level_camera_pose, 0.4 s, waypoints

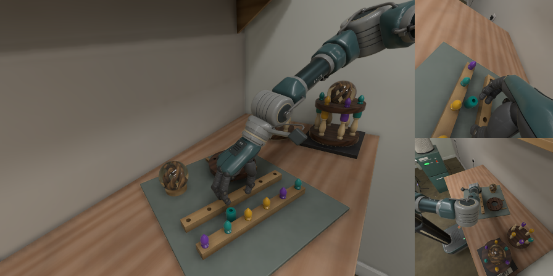R 42 348 384, 0 100 -1, -92 0 -39, 46, tips 15 16 124, 24 77 125, 7 77 125, -10 41 66, -21 39 59. Base. Camera 421, -4 44 90, 100 9 0
R511587346500600499408500461046t500500500i500500500m500500500r500500500l500500500 B500500500

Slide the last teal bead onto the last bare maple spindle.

R506587341501600500407501464047i500501500r500500499
